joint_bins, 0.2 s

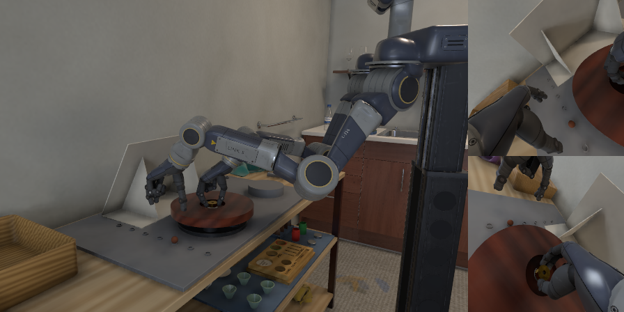R joints -36 41 0 60 -12 -67 21, 570 115 82, -1 1 -100, 96 27 -1, 23, tips 13 27 124, 25 66 125, 6 65 125, -10 40 58, -21 40 53. L joints 37 51 -39 64 43 -71 -20, 641 300 137, 0 0 -100, -95 32 0, 92, tips 15 7 124, 24 -101 126, 6 -101 125, -10 -40 66, -22 -39 60. Torso joints 650. Base. Camera 269 1132 455, 22 -96 -20, -97 -22 1

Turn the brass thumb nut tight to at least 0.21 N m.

116 138 129 113 91 110 197 23 126 121 130 129 132 129 128 132 129 128 128 128 128 128 128 128 128 128 128 128 128 128 246 128 128 128 128 128 128 128 128 128 128 128 128 128 128 128 128 128 128 128
